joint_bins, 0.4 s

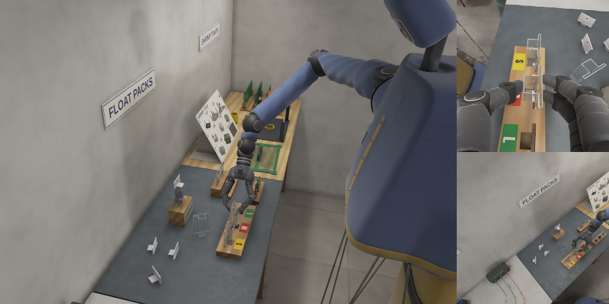R joints 76 65 -112 114 -32 12 132, 569 -223 122, -3 67 -74, 100 3 0, 26, tips 0 -25 176, 15 23 178, -15 24 178. Torso joints 939. Base. Camera 287 994 1103, 22 -84 -50, -96 -27 3

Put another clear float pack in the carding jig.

126 128 128 129 131 125 129 19 128 128 128 128 128 128 128 128 128 128 128 128 128
